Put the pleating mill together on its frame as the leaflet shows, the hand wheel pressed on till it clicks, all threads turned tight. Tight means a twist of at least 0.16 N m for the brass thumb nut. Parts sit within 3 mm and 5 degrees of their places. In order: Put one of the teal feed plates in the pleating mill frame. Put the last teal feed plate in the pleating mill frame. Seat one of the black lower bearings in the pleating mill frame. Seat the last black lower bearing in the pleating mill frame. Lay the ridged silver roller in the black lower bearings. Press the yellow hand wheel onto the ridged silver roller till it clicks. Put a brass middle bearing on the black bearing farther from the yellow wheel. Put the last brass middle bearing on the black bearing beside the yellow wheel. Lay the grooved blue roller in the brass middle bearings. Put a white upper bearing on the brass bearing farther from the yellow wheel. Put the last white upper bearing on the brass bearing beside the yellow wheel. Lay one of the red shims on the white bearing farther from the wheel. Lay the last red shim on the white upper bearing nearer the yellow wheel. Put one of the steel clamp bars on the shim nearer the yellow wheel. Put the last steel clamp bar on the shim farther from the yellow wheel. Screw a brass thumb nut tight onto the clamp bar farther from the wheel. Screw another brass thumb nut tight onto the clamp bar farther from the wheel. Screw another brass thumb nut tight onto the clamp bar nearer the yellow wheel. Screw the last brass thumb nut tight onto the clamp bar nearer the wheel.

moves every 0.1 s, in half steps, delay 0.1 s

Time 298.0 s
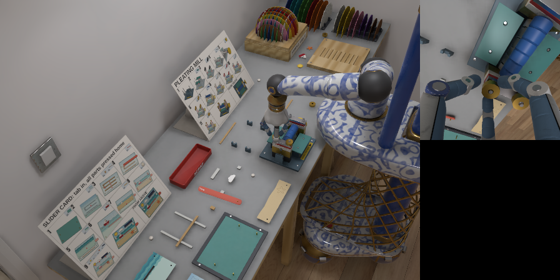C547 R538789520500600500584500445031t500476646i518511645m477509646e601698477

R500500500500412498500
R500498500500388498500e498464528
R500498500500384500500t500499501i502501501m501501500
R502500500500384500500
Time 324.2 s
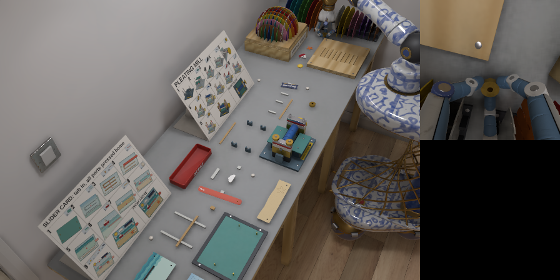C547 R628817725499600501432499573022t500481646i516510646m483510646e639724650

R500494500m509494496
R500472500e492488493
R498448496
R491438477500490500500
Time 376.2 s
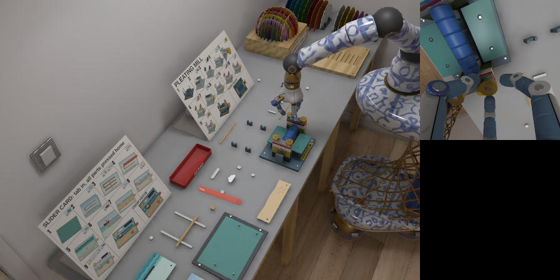C547 R556789549500600500476500597035t500475647i522513646m478512647e625686537

R500500500500384500500
R500498500500384500500
R500498500498384498500e494490530
R502500500498384498500
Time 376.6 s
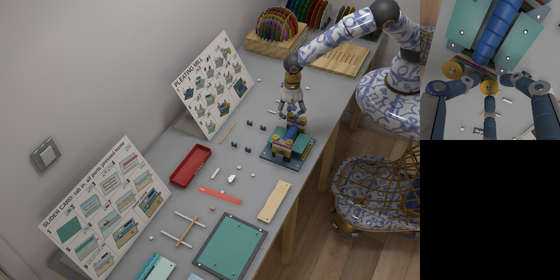C547 R556789549500600501410499544035t500475647i522513646m478512647e624682545

R500500498500384500500
R500498500500384500500
R500498500500384498500
R500500500498386498500
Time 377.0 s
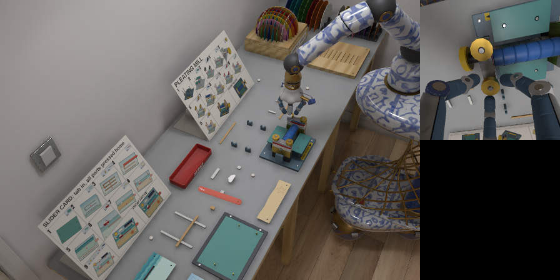C547 R556789549500600501408500460035t500475647i522513646m478512647e623680552

R500500500498386500500e494496528
R502500500498384500500
R502500498500384500500
R500498500500384500500
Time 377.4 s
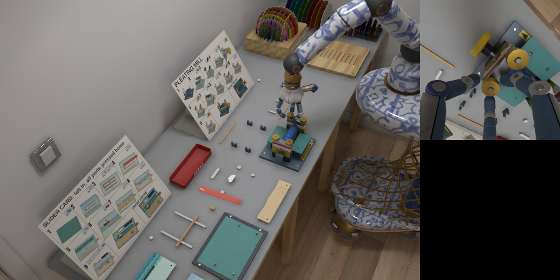C547 R556789549500600500470500405035t500475647i522513646m478512647e621679558

R500498498500384500500
R500500498500384500500
R500500500500384500500e492502526
R500500500498384498500
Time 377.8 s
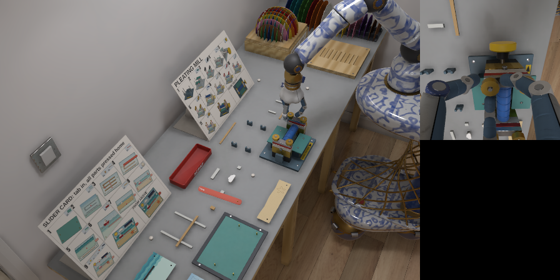C547 R556789548500600501553501415035t500475647i522513646m478512647e620679565

R502500500498384498500
R500500500500384500500
R500498500500392500500t500505500i496498500m505498500
R502498500498406500500
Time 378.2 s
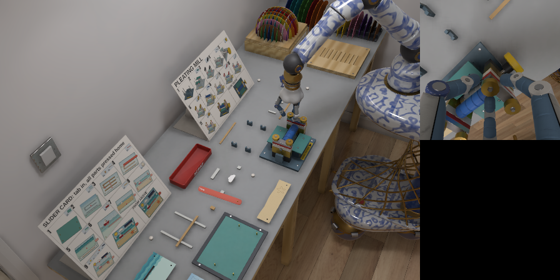C547 R556789548500600501599500485035t500475647i522513646m478512647e618680572

R500500500498434500500t500506500i496498500m505497500
R500500500500468500500t500505500i496497500m505497500
R500500500500492500500i496497500m501499500e497502510
Rt500504498i496497498m506497497
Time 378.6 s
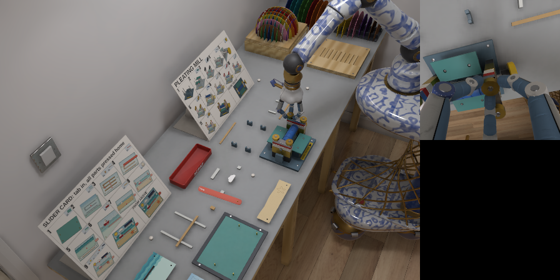C547 R556789548500600501597500525024t500481647i518511647m482510648e617681576

Rt500509495i489493494m513493493
hold
R500500500500526500500t500510495i489493494m513493493
R500498500500572500500i488493494m514493493
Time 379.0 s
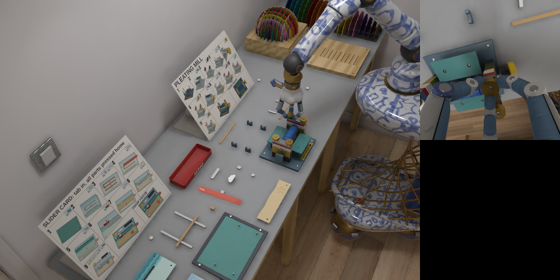C547 R556789548500600500597500523022t500482646i517510646m483510646e617681577

R500498500500604500500m513492493
R500500502502614500500t500511495i485493492m515491492
R502498502502616500500t500513494i483492491m516490491
R502498502502616500500t500514493i482491489m518489489
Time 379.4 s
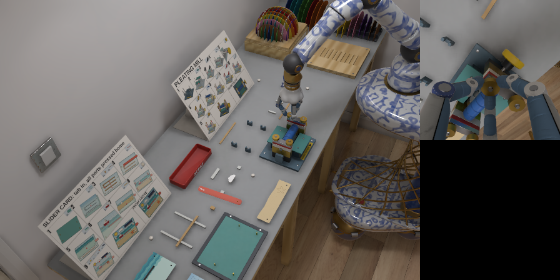C547 R556789548500600500587500450021t500482646i517509646m484509646e618680572

R502500502500616500500i482491490
R502498500500616500500e511498463
R502498500502616500500m519490490
R500498500502616500500
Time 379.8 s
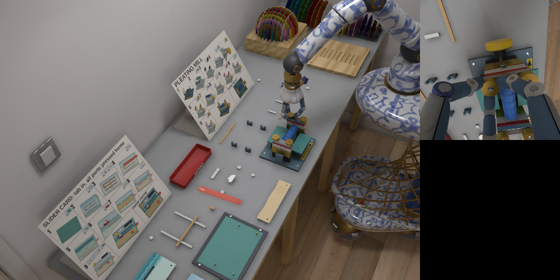C547 R556789548500600500518500402021t500482646i516510646m484509646e619679566

R500498500502616500500
R500498500500616500500
R502498500500616500500
R502498500502614500500
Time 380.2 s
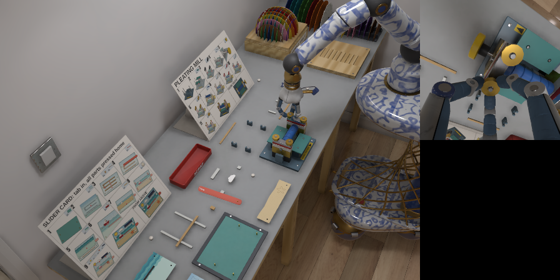C547 R556789549500600500446500416021t500482646i517509646m484509646e621679559

R500500500502614500500
R500498500502616500500e509506462
R500498500500616502500
R500500500500616502500
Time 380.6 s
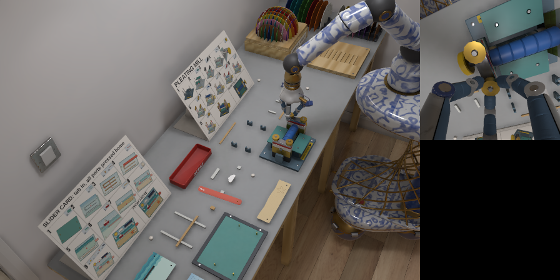C547 R556789548501600500401501486021t500482646i517509646m484509646e622680552

R500498502502616500500
R498498502502616500500
R498500502502614500500e507514462
R498498502500614502500
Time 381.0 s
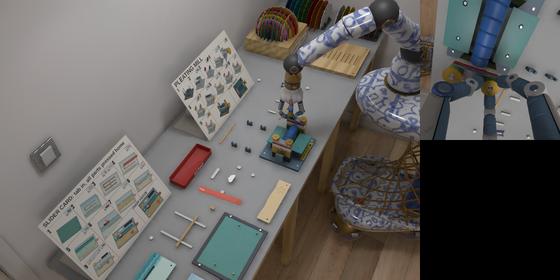C547 R556790548500600500432500574021t500482646i517509646m484508646e624682546

R498498502502616502500m517491490
R498500502502616500500
R498500504502616500500
R498498504500616502500e506520464
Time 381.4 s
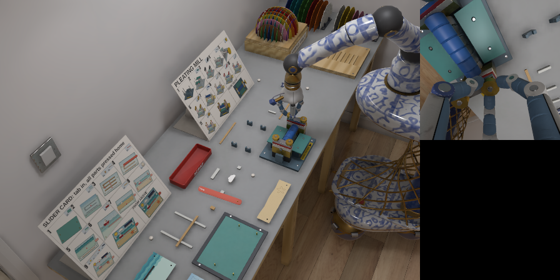C547 R556790548501600500512500599021t500482646i516509646m484508646e625685538

R498498504502616502500
R498500504502616500500
R498498506502608500500
R498498506502596502500
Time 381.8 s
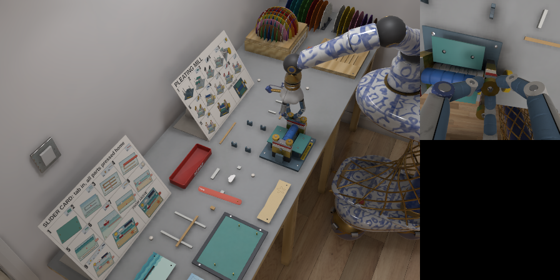C547 R556790548500600500582500557021t500482646i517508646m485510646e626690531

R499500508502582502500
R500498504500572500500i482496491m516484489
R500498502500566500500t500512495i483501493m513482491e501520480
R502498502500562500500t500513494i481502491m513478489
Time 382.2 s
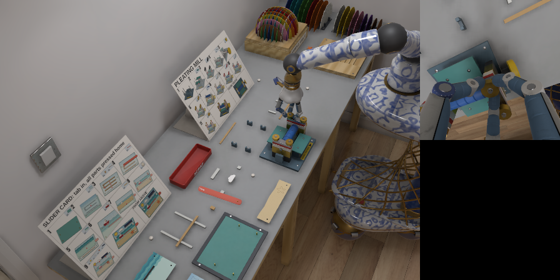C547 R556790548500600500600500501020t500483645i516503645m487516646e626693526

R502498502500548500500i480503491m511476489
R500498502500524500500i480505491m511475489
R500500500500492500500i479506492m510473489
hold
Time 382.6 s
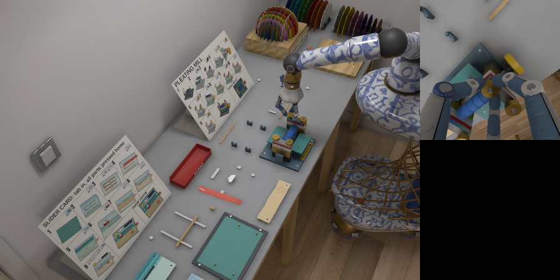C547 R556790548500600500597500475020t500483646i516503645m487516646e627696524

Ri479507492m510473488
hold
hold
R500498500500492500500t500509496i487500494m513485491
R500498500500480500500t500503499i496501499m503495498
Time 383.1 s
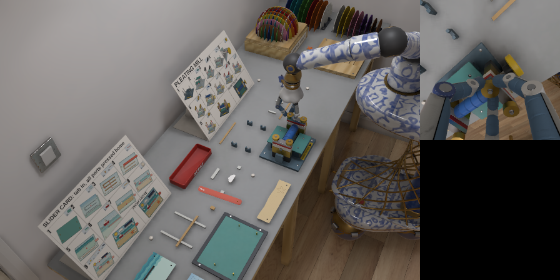C547 R556790548500600500598500481020t500483646i516504645m485514647e627695524

R500500500500476500500t500499500i501500500m500501500
R500500500500476500500t500499500i501501500m500501500
R502500500500480500500t500498500i501501500m499501500
R502500500500484500500t500498500i502501500m499501500
